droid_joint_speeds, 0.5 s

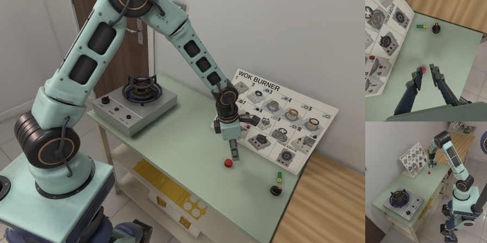R joints 29 35 -25 110 14 21 14, 364 -437 113, 9 -32 -94, -96 -28 0, 26. Torso joints 375. Base. Camera -206 -373 739, 71 18 -68, 32 -95 7

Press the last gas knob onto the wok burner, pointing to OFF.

[0.33, 0.39, -0.04, -0.62, 0.10, 0.23, 0.06, 0.81, 0.000, 0.000, 0.000, 0.000]
